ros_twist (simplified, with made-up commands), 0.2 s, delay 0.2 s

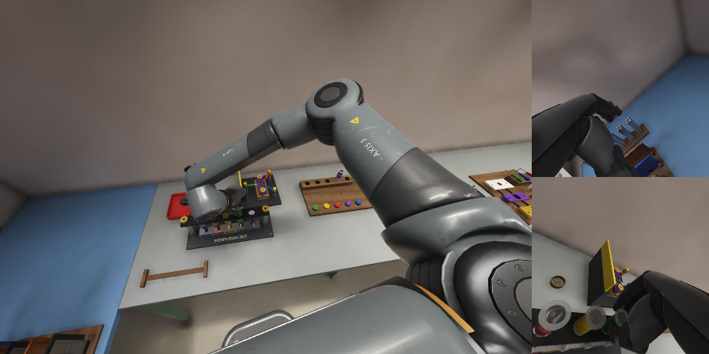R 497 -29 169, 0 -10 -99, 78 -62 7, 21, tips 16 26 122, 25 63 124, 6 65 124, -14 43 56. L 347 603 356, 0 1 -100, -23 -97 -1, 96, tips 17 13 122, 29 -106 123, 6 -107 125, -18 -107 121. Base. Head -17 48. Camera 126 -23 722, 64 -20 -74, -30 -95 0

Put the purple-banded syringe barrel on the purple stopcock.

right_twist: {linear: {x: 0.007, y: -0.046, z: 0.083}, angular: {x: 0.00, y: 0.00, z: 0.00}}
right_gripper: {position: 0.043}
right_thumb: {thumb_x: 0.000, thumb_y: 0.014, thumb_z: 0.002}
right_index: {index_x: 0.002, index_y: -0.008, index_z: -0.002}
right_middle: {middle_x: 0.000, middle_y: -0.007, middle_z: 0.001}
right_ring: {ring_x: 0.001, ring_y: -0.006, ring_z: 0.021}
left_twist: {linear: {x: 0.000, y: 0.000, z: 0.000}, angular: {x: 0.00, y: 0.00, z: 0.00}}
left_gripper: {position: 0.096}
left_thumb: {thumb_x: 0.000, thumb_y: 0.000, thumb_z: 0.000}
left_index: {index_x: 0.000, index_y: 0.000, index_z: 0.000}
left_middle: {middle_x: 0.000, middle_y: 0.000, middle_z: 0.000}
left_ring: {ring_x: 0.000, ring_y: 0.000, ring_z: 0.000}
cmd_vel: {linear: {x: 0.000, y: 0.000}, angular: {z: 0.00}}
head: {pan: 0.00, tilt: 0.00}
